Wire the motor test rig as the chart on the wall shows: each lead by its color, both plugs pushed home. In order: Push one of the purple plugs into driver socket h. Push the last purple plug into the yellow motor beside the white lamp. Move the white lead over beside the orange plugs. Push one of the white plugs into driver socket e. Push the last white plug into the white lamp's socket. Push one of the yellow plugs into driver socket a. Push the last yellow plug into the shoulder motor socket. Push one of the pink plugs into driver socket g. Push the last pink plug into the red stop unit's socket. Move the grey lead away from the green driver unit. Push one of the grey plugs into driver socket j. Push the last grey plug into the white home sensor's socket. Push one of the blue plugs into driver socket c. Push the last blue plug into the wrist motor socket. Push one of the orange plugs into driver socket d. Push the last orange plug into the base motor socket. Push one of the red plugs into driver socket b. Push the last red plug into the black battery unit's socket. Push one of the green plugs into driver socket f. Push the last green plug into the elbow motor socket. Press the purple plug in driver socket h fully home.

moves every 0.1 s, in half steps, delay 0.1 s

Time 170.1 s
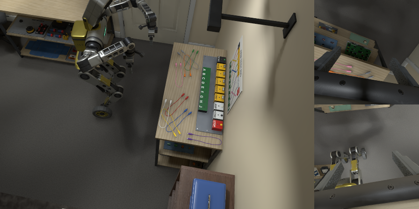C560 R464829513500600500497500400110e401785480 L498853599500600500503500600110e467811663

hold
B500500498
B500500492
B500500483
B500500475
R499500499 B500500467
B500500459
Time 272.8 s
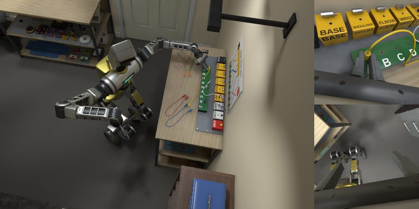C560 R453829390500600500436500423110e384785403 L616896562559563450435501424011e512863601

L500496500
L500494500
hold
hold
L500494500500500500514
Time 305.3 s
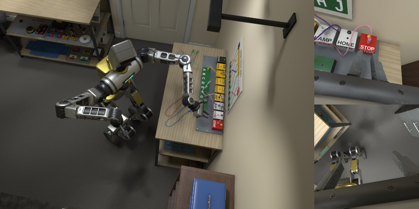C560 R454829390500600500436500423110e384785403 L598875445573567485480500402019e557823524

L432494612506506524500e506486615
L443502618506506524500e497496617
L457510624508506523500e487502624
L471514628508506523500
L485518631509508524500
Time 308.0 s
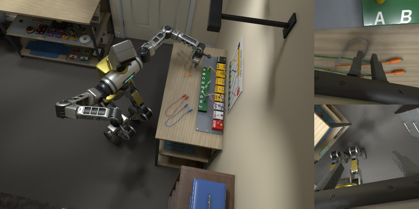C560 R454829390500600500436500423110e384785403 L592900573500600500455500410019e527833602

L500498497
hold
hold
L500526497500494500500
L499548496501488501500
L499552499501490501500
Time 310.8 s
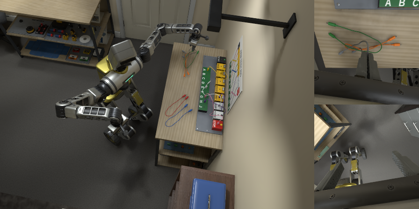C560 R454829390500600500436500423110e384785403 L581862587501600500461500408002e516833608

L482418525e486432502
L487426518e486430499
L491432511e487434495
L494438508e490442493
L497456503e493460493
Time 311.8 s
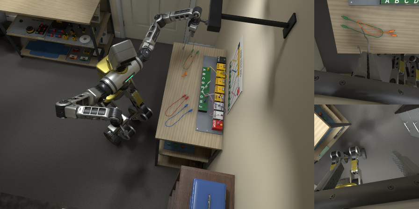C560 R454829390500600500436500423110e384785403 L576834594500600500461500408002e512811607

hold
hold
hold
hold
hold
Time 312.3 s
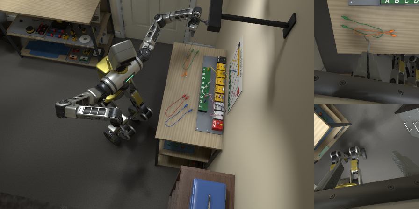C560 R454829390500600500436500423110e384785403 L576834594500600500461500408002e512811607

hold
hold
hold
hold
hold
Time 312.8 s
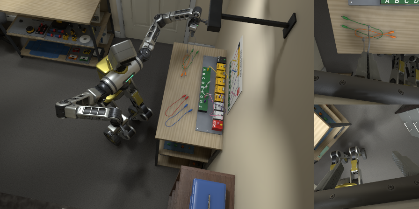C560 R454829390500600500436500423110e384785403 L576834594500600500461500408002e512811607

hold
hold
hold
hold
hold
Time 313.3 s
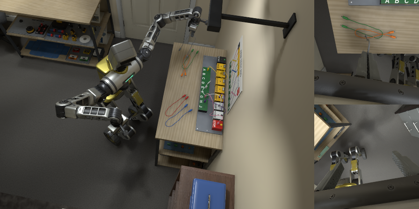C560 R454829390500600500436500423110e384785403 L576834594500600500461500408002e512811607

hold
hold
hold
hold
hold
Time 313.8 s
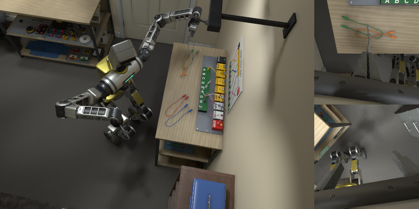C560 R454829390500600500436500423110e384785403 L576834594500600500461500408002e512811607

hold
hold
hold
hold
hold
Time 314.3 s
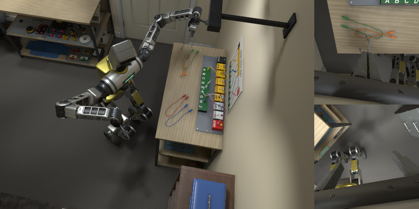C560 R454829390500600500436500423110e384785403 L576834594500600500461500408002e512811607

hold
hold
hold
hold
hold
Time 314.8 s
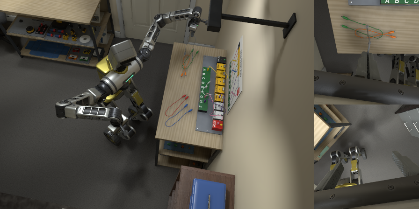C560 R454829390500600500436500423110e384785403 L576834594500600500461500408002e512811607

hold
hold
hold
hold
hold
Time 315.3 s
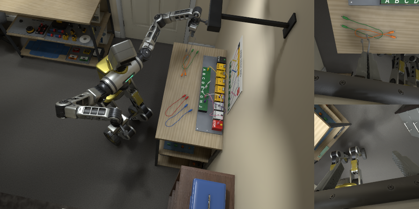C560 R454829390500600500436500423110e384785403 L576834594500600500461500408002e512811607

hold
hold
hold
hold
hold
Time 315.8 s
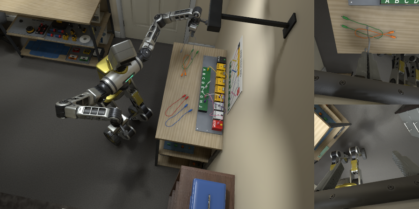C560 R454829390500600500436500423110e384785403 L576834594500600500461500408002e512811607

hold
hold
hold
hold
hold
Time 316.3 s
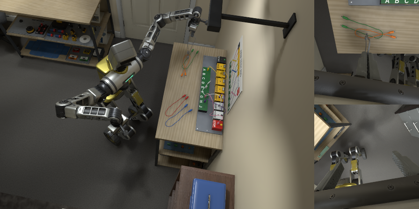C560 R454829390500600500436500423110e384785403 L576834594500600500461500408002e512811607

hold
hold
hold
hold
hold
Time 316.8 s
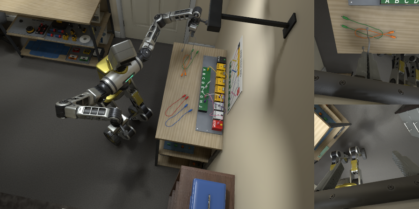C560 R454829390500600500436500423110e384785403 L576834594500600500461500408002e512811607

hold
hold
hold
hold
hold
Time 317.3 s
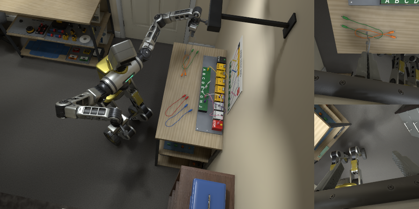C560 R454829390500600500436500423110e384785403 L576834594500600500461500408002e512811607

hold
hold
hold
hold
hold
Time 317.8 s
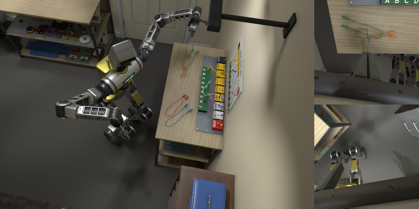C560 R454829390500600500436500423110e384785403 L576834594500600500461500408002e512811607

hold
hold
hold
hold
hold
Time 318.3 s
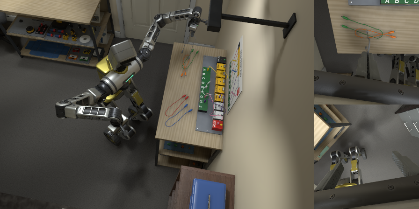C560 R454829390500600500436500423110e384785403 L576834594500600500461500408002e512811607

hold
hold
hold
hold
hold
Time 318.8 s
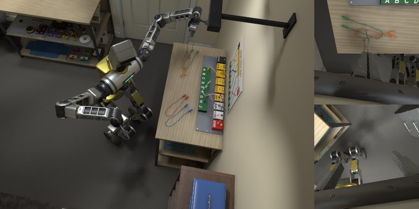C560 R454829390500600500436500423110e384785403 L576834594500600500461500408002e512811607

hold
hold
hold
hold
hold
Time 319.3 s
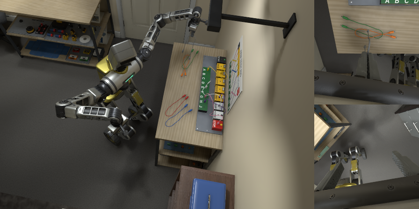C560 R454829390500600500436500423110e384785403 L576834594500600500461500408002e512811607

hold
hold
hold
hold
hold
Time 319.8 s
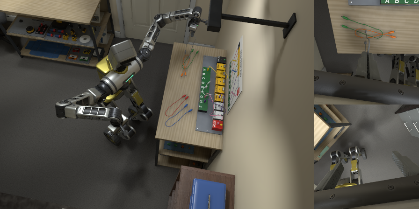C560 R454829390500600500436500423110e384785403 L576834594500600500461500408002e512811607

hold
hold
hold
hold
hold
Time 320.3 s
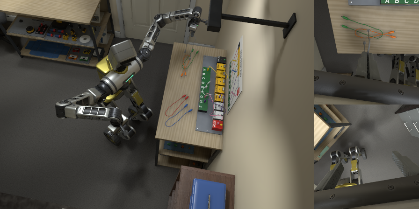C560 R454829390500600500436500423110e384785403 L576834594500600500461500408002e512811607

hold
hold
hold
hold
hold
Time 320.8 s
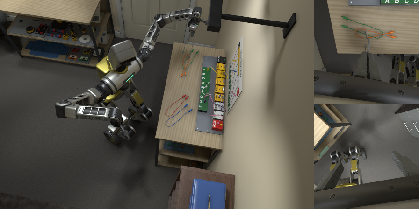C560 R454829390500600500436500423110e384785403 L576834594500600500461500408002e512811607

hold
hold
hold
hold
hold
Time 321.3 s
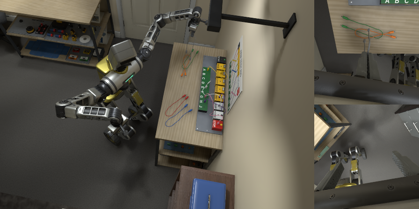C560 R454829390500600500436500423110e384785403 L576834594500600500461500408002e512811607

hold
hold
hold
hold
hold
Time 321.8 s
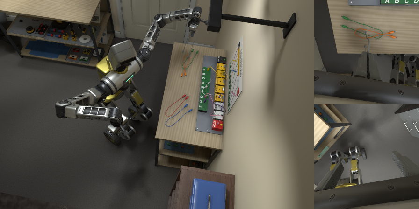C560 R454829390500600500436500423110e384785403 L576834594500600500461500408002e512811607

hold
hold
L490500471506500489500e473482506
L478500441511500476500e443462509
L467500424514500465500e422448507
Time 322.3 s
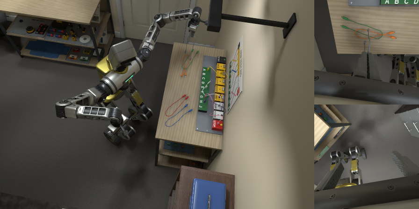C560 R454829390500600500436500423110e384785403 L576835593501600500461501408002e510810607

L465500415511498462500e423454503
L461502402504494472500e458472498
L459504391493492484500e493486496
L457506389486490494500
L456506388485488498500
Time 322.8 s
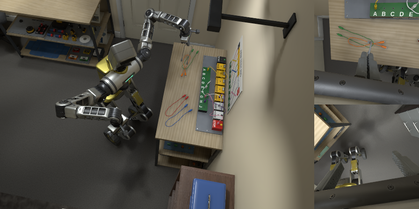C560 R454829390500600500436500423110e384785403 L566835568529595510468519407002e497800608

L455508387483488499500
L455510387483488499500
L456516388482488501500
L457524389482490501500
L461540400483492502500
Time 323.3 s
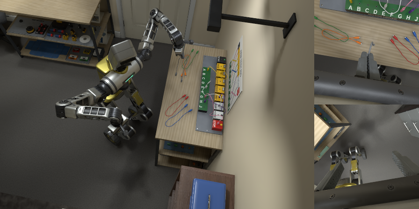C560 R454829390500600500436500423110e384785403 L555837539530595500478507403002e507796603

L467552424486494502500
L489542497496498501500
L510524573506500500500
L520522610511500500500
L521530614515500502500
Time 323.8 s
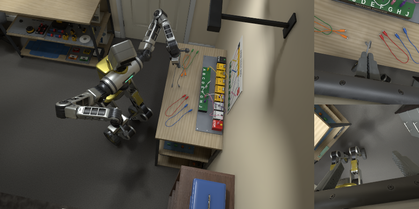C560 R454829390500600500436500423110e384785403 L550847531529596495482501402002e511797602

L521542611515500505500
L520550610512498508500
L519560603510498510500
L518566595507498513500
L517574591502498517500
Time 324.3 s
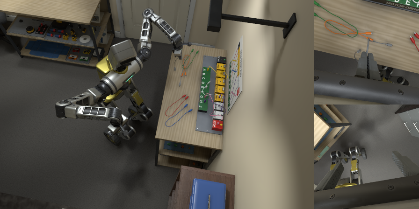C560 R454829390500600500436500423110e384785403 L554857557525597505483509402002e492801609

L515580584498498521500
L514588577495498521500
L513594567494500520500
L511600558495500515500
L510602548497500511500
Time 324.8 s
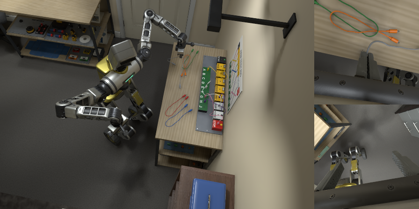C560 R454829390500600500436500423110e384785403 L558881580505600502482503402002e494804610

L507600537
L505592526
L501572516
L500548508500500500500
L501524504
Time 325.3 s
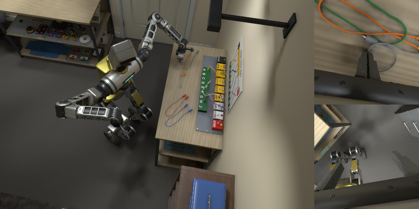C560 R454829390500600500436500423110e384785403 L560906589500600500482500402002e504809609

L501508501
hold
hold
L500500500500500500516
hold
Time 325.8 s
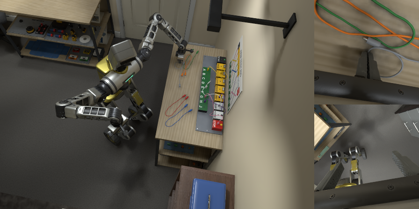C560 R454829390500600500436500423110e384785403 L560909590500600500482500402002e506810609

hold
hold
L500492497
L499478490
L496460484
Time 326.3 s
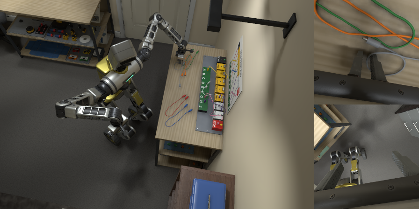C560 R454829390500600500436500423110e384785403 L560909589500600500482500402018e505810609

L496442481
L495430477e470486503
L495424474
L497438479
L498470489
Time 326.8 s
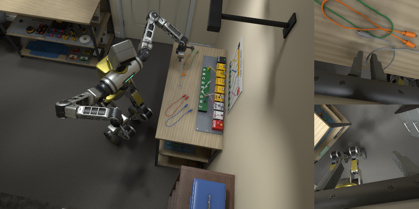C560 R454829390500600500436500423110e384785403 L559893584500600500482500402018e499806610

hold
hold
hold
L500500500
hold
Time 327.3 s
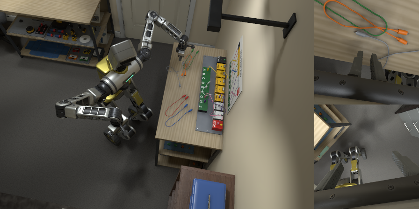C560 R454829390500600500436500423110e384785403 L558889583500600500482500402018e498805609

hold
L501478501501518507508
L503456503504536513500
L503456503507546516500
L503468503508548517500
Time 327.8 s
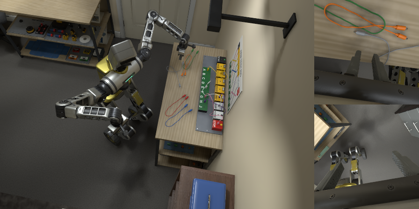C560 R454829390500600500436500423110e384785403 L559884583496600502470500405026e499805609

L507480504509550519500
L511490506511550517500e538516494
L514506509514550515500
L517518509514550512500
L515524508517550512500
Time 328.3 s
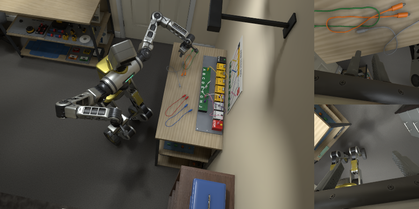C560 R454829390500600500436500423110e384785403 L561880584484597516431500428026e508807608

L512524508517550512500
L511522506517550509500
L511522506518550508500
L510524505518550505500
L508526503520550504500
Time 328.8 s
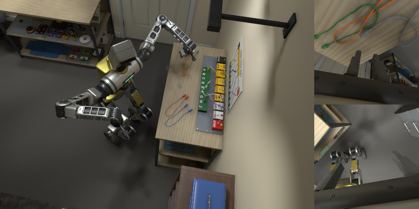C560 R454829390500600500436500423110e384785403 L564886586487592537406500467026e517810605

L507526502520550501500
L506528500518550499500
L503536500518548499500
L501540499516542499500
L501528499510524499500
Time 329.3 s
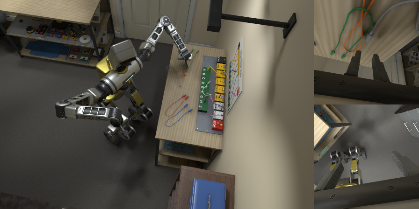C560 R454829390500600500436500423110e384785403 L566894587507583555401500513026e521811603

hold
L500500500500502500500
hold
hold
hold
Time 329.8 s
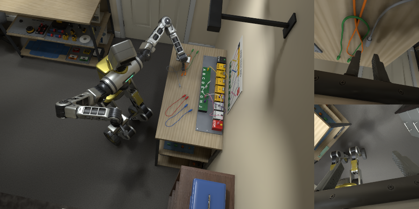C560 R454829390500600500436500423110e384785403 L566898587514581557403500524026e522812602

hold
L501500501
L500500503
L500500503
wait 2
L500524503507500496496
L500548506513502496500
